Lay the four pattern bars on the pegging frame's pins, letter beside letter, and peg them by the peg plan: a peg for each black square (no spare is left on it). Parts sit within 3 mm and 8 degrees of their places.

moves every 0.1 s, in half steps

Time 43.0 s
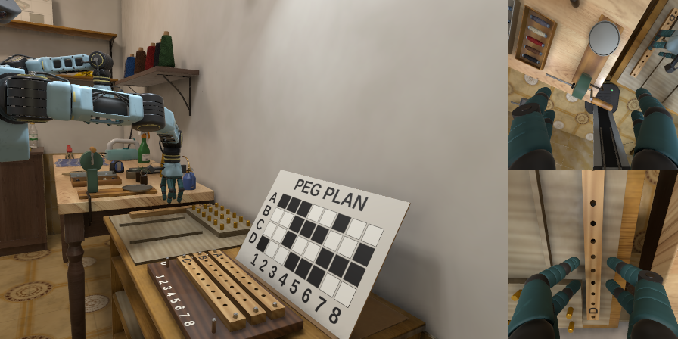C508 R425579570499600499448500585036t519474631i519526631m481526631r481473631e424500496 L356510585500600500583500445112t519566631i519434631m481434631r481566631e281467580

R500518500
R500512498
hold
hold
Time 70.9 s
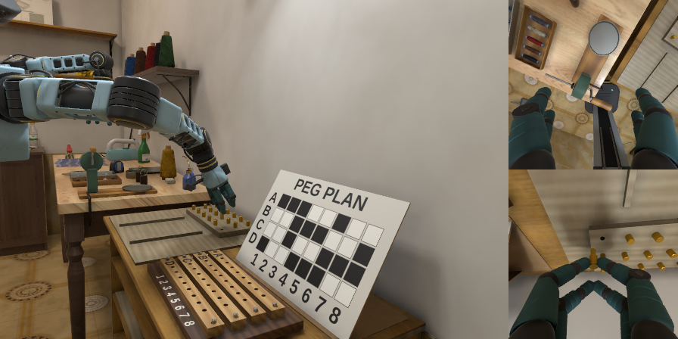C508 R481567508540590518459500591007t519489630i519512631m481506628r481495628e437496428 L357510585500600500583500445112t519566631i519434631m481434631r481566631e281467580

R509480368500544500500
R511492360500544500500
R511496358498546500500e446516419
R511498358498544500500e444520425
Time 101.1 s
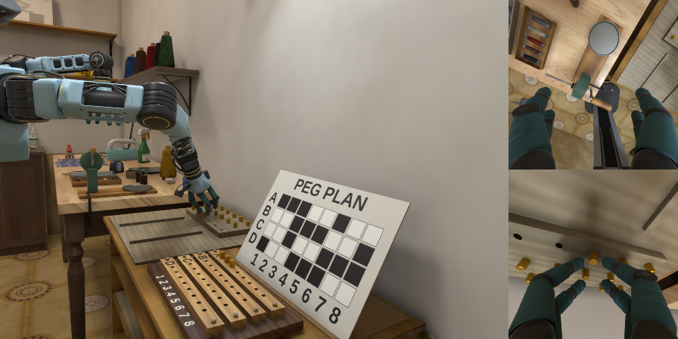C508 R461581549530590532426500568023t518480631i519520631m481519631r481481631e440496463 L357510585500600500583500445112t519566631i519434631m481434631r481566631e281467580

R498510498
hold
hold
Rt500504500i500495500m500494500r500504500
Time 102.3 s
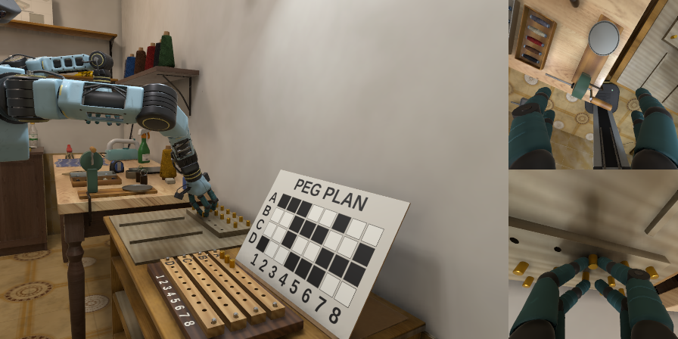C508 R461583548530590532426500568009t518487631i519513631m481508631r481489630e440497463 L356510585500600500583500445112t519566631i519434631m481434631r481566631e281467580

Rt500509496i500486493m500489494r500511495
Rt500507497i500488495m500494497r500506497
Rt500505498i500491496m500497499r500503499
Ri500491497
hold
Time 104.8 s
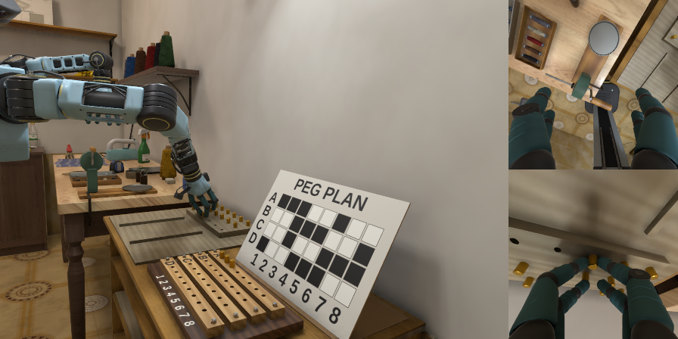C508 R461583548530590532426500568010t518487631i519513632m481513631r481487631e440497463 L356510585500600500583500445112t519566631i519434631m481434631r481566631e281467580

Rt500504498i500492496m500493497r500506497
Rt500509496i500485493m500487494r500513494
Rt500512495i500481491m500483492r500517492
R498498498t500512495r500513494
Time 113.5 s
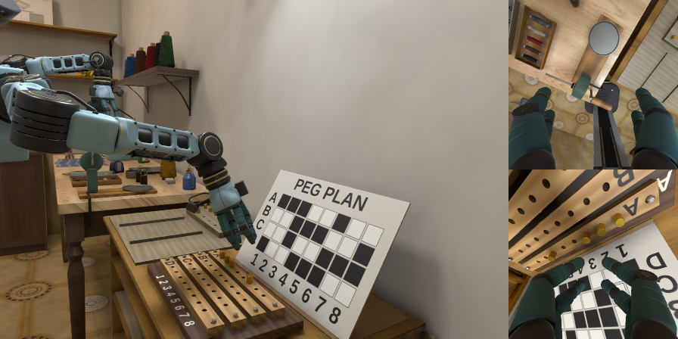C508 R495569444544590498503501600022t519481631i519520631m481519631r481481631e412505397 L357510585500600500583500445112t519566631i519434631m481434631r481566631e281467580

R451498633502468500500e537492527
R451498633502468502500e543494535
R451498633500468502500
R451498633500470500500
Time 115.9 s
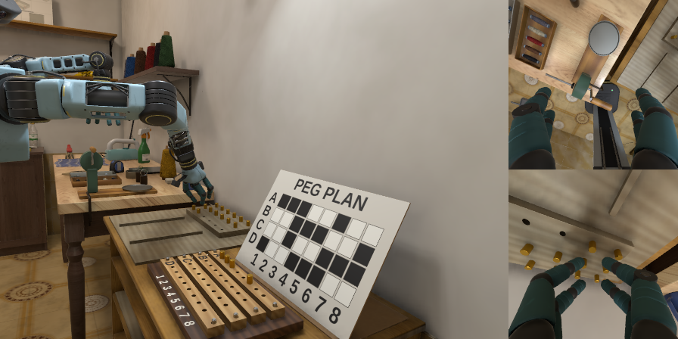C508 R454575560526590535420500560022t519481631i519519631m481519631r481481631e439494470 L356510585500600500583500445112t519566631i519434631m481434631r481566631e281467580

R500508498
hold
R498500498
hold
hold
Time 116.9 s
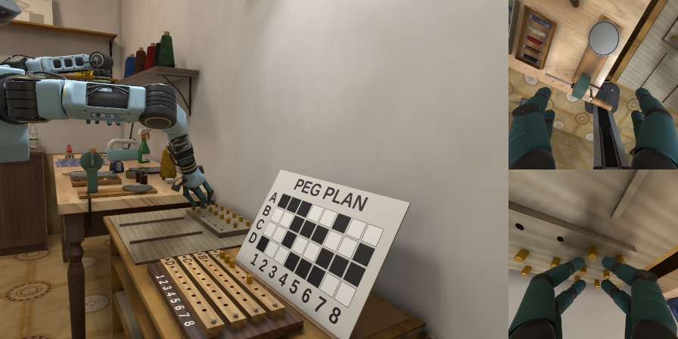C508 R454579560526590535420500560022t519481631i519519631m481519631r481481631e438496471 L356510585500600500583500445112t519566631i519434631m481434631r481566631e281467580

R500522498
R498516498
R498508498
hold
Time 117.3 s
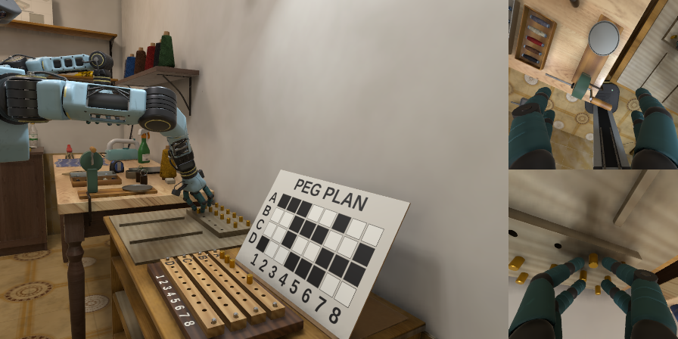C508 R455582560526590535420500560022t519481631i519519631m481519631r481481631e438498472 L356510585500600500583500445112t519566631i519434631m481434631r481566631e281467580

hold
Rt500504500i500496500m500496500r500504500
hold
Ri500496500m500496500r500504500
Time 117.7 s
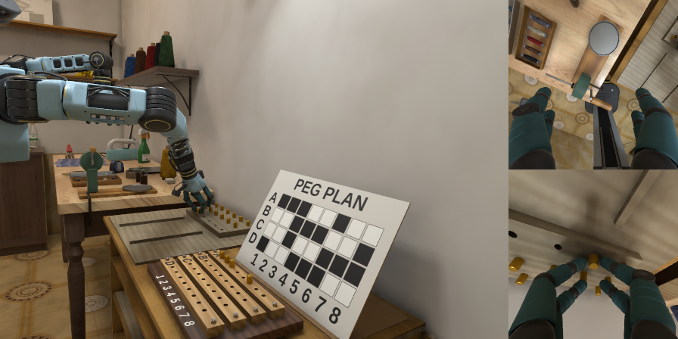C508 R455582559526590535420500560016t519484631i519517631m481516631r481484631e438498472 L356510585500600500583500445112t519566631i519434631m481434631r481566631e281467580

Rt500504500i500496500m500496500r500504500
Ri500496500m500496500r500504500
Rt500504500i500496500m500496500r500504500
Rt500504500i500498500m500496500r500504500
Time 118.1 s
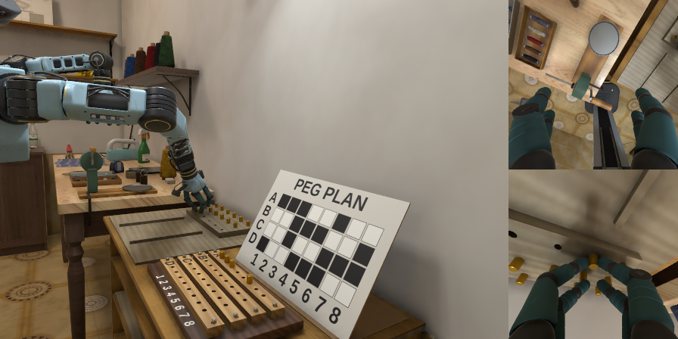C508 R455582559526590535420500560010t519487631i519514631m481512631r481488631e438498472 L356510585500600500583500445112t519566631i519434631m481434631r481566631e281467580

Rt500503499i500494498m500495498r500506498
Rt500507497i500486494m500488495r500512495
Rt500511494i500480490m500484491r500516491
Ri500482491m500487493r500512493
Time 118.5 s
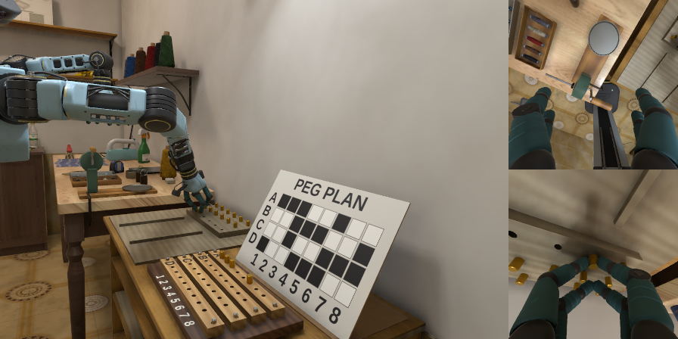C508 R455582559526590535420500560007t519488630i519512630m481506628r481495628e438498472 L356510585500600500583500445112t519566631i519434631m481434631r481566631e281467580

Rt500512495i500481491m500487494r500513494
Rt500510497i500484494m500490496r500510496
Rt500506499i500490497m500496499r500504499
Rt500505499i500491497m500498499r500502499
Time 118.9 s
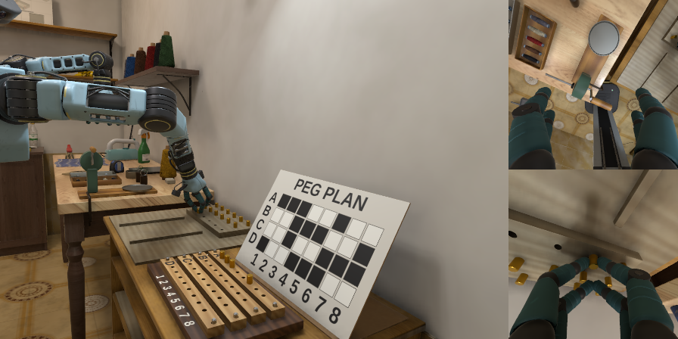C508 R455582559526590535420500560008t519488631i519512631m481506629r481494629e438498472 L356510585500600500583500445112t519566631i519434631m481434631r481566631e281467580

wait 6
Rt500503499i500495498m500498499r500502499
Rt500499500i500501500m500500501r500500501
Rt500498500i500502500m500502500r500498500
Rt500496500i500504500m500504500r500496500
Rt500495500i500504500m500505500r500495500
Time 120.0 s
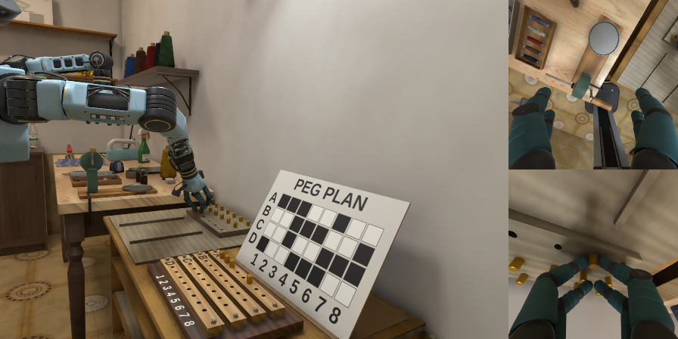C508 R455582559526590535420500560014t519485631i519515631m481509629r481491629e438498472 L356510585500600500583500445112t519566631i519434631m481434631r481566631e281467580

Rt500497500m500505500r500495500
Rt500498500m500506501r500494501
Rm500505501r500495501
Rm500504501r500495501
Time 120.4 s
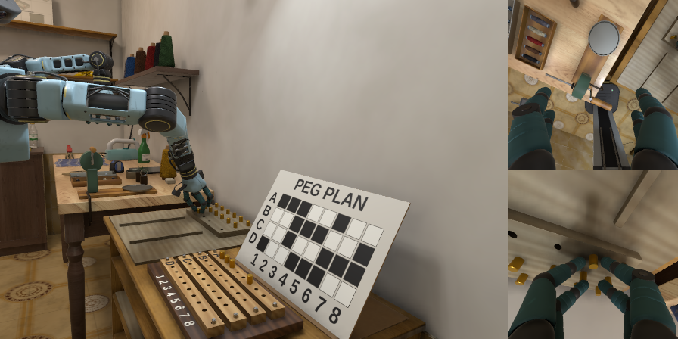C508 R455582559526590535420500560019t519482631i519518631m481515630r481485630e438498472 L356510585500600500583500445112t519566631i519434631m481434631r481566631e281467580

R496498498m500503501r500497501
Rt500505500i500494500m500497501r500503501
Rm500497501r500503501
Rt500505500i500494500m500496501r500504501
Rt500505500i500495500m500495500r500505500
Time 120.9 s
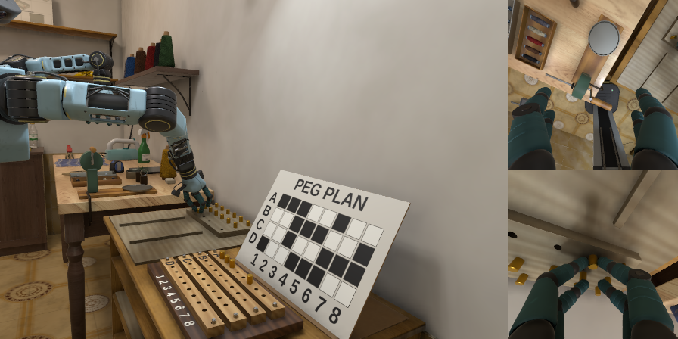C508 R454582559526590535420500560011t519486631i519513632m481514631r481486631e438498472 L356510585500600500583500445112t519566631i519434631m481434631r481566631e281467580

Rt500504498i500493497m500494497r500506497
Rt500508496i500487493m500489494r500512494
Rt500509495i500484492m500487493r500513493
Rt500510496i500484493
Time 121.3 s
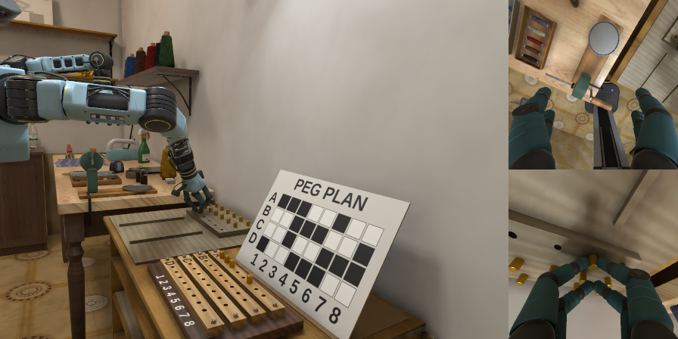C508 R454582559526590535420500560007t519488630i519512631m481506628r481494628e438498472 L356510585500600500583500445112t519566631i519434631m481434631r481566631e281467580

Rt500510496i500484493m500491496r500509496
Rm500490496
Rt500511496i500483492r500510496
Rm500490495r500510495
Rt500511495i500482491
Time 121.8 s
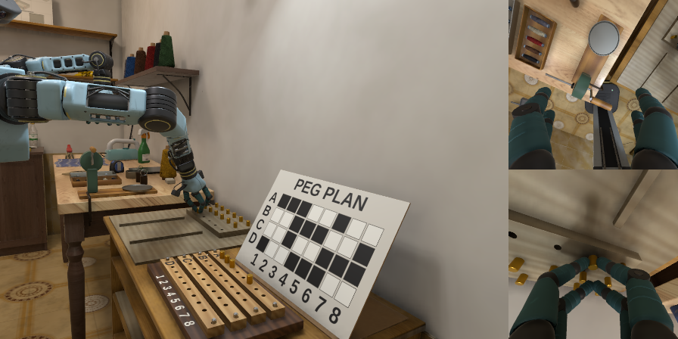C508 R454582559526590535420500560007t519488630i519512631m481506628r481494628e438498472 L356510585500600500583500445112t519566631i519434631m481434631r481566631e281467580

Rm500489494r500511494
Rt500508497i500486494m500492496r500508496
Rt500503499i500495498m500497499r500503499
Rt500499500i500501500m500501500r500499500
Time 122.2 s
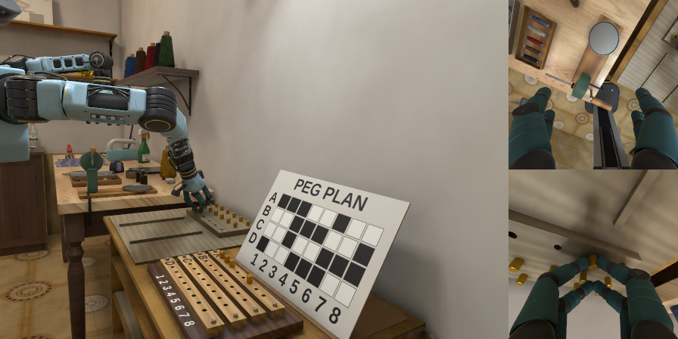C508 R454582559526590535420500560008t519488631i519512631m481506628r481494629e438498472 L356510585500600500583500445112t519566631i519434631m481434631r481566631e281467580

Rt500497500i500503500m500503500r500497500
Rt500496500i500504500m500504500r500496500
hold
Rm500505501r500495501
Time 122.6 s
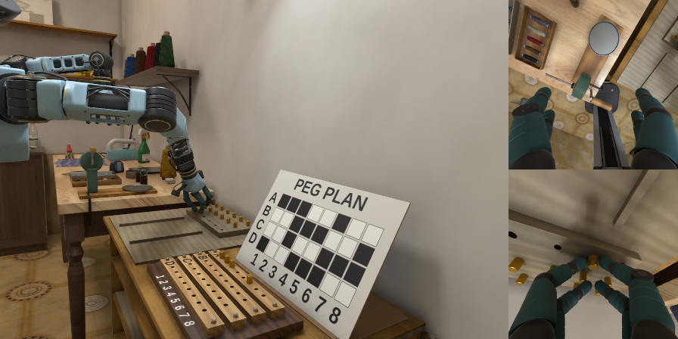C508 R454582559526590535420500560016t519484631i519516631m481510629r481490629e438498472 L356510585500600500583500445112t519566631i519434631m481434631r481566631e281467580

Rt500499500i500502500m500506502r500494502
Rt500499500m500506502r500494502
Rm500505501
R500498500t500504500i500495500m500498501r500503501
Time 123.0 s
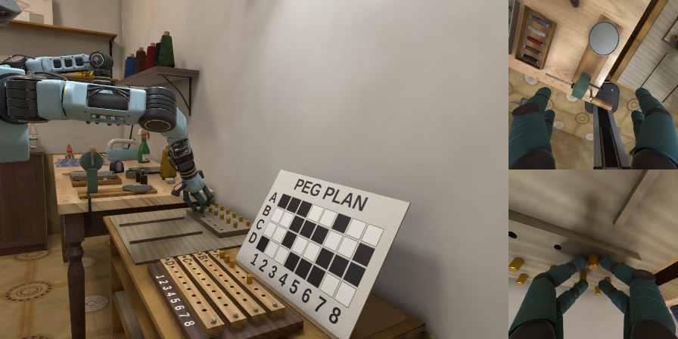C508 R454582559526590535420500560018t519483631i519517631m481516630r481484631e438498472 L356510585500600500583500445112t519566631i519434631m481434631r481566631e281467580

Ri500495500r500503501
Rr500504500
Rt500504500i500495500m500496500r500504500
Rt500501500i500497499m500497499r500503499
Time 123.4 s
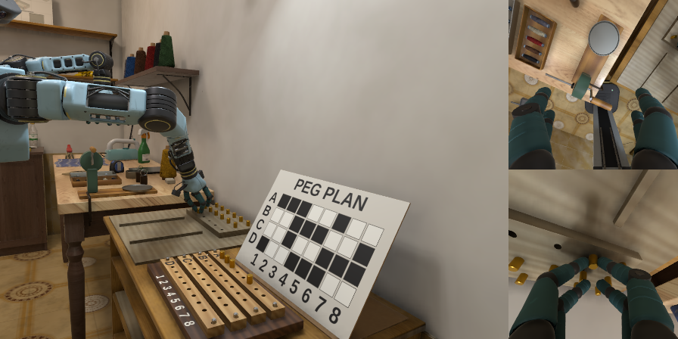C508 R455582560526590535420500560010t519487631i519513631m481512631r481489631e438498472 L356510585500600500583500445112t519566631i519434631m481434631r481566631e281467580

Rt500505498i500490496m500491496r500509496
Rt500509495i500484492m500486493r500514493
Rt500510495i500483492m500487493r500514493
Rt500511495i500483492m500489494r500512494
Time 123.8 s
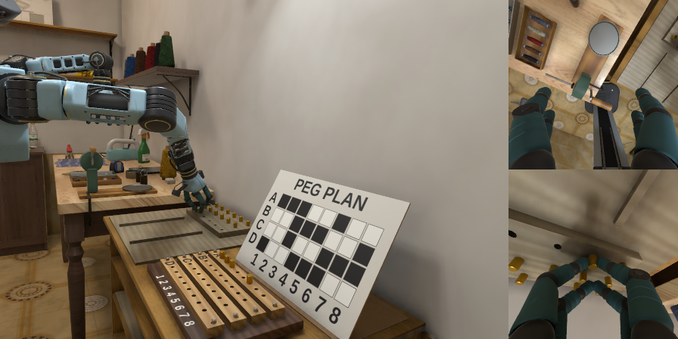C508 R455582560526590535420500560007t519488630i519512630m481506628r481494628e438498472 L356510585500600500583500445112t519566631i519434631m481434631r481566631e281467580

Rt500511496m500489495
Ri500483492r500512494
Ri500482492m500488495
Rm500488494r500513494
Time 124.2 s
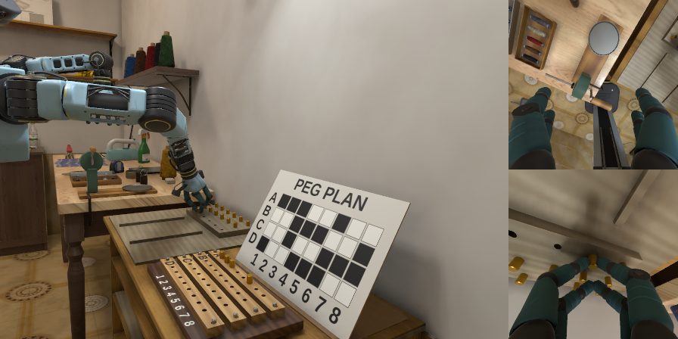C508 R455582560526590535420500560007t519488630i519512630m481506628r481495628e438498472 L356510585500600500583500445112t519566631i519434631m481434631r481566631e281467580

hold
hold
R498488498
R498474498
R498454498
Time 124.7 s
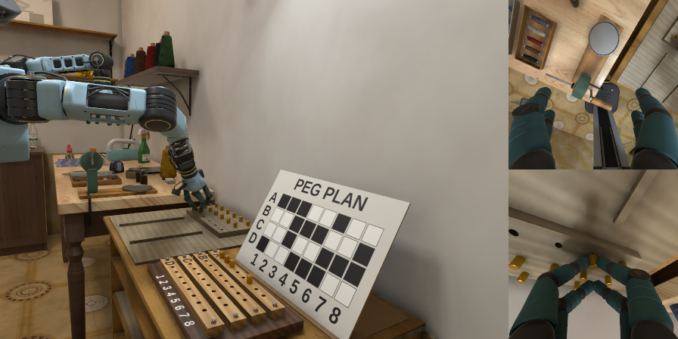C508 R455581560526590535420500560007t519488630i519511631m481506628r481495629e438497471 L356510585500600500583500445112t519566631i519434631m481434631r481566631e281467580

R498438494500502500500
R505426472500512500500
R511422444500522500500
R518438408500530500500e512472420
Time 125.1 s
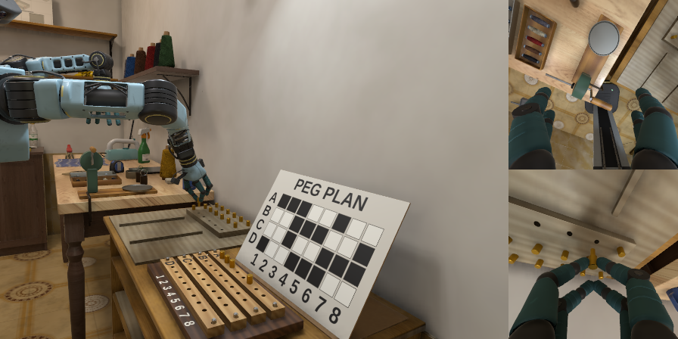C508 R455570556528590534424499565007t519488630i519511631m481506628r481495629e440493465 L356510585500600500583500445112t519566631i519434631m481434631r481566631e281467580

R524458381498534500500e510482400
R527480365498536500500e504494390
R531492361498536500500e498506388
R531498359498536500500e488514386
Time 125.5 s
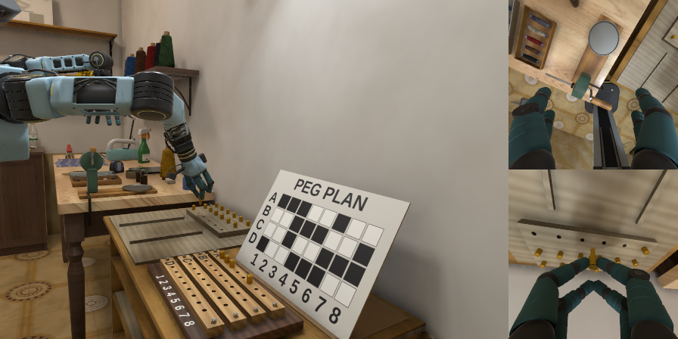C508 R460565536534590528437500578007t519488630i519511631m481506628r481495629e441491447 L356510585500600500583500445112t519566631i519434631m481434631r481566631e281467580

R531500359498536500500e480516386
R529500357498536500500
R529500357498536500500
R529500357498536500500
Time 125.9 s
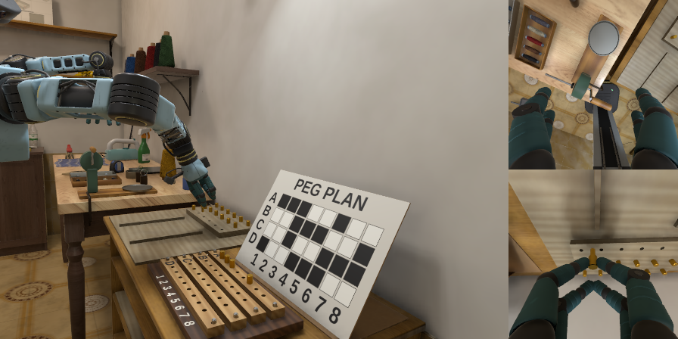C508 R466565512539590521454500589007t519488630i519511631m481506628r481495629e437495427 L357510585500600500583500445112t519566631i519434631m481434631r481566631e281467580

R529500359498536500500
R529500359500538500500
R529500357498538500500e434528409
R531500357498538500500e430530417
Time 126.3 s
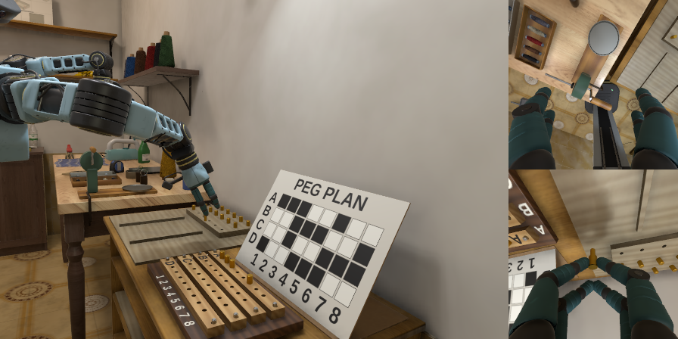C508 R471565489542590512473499596007t519488630i519511631m481506628r481495629e427499410 L357510585500600500583500445112t519566631i519434631m481434631r481566631e281467580

R531500357498536500500e428528427
R531500357498536500500e427522434
R529500357498536500500e429520443
R529500357498536500500
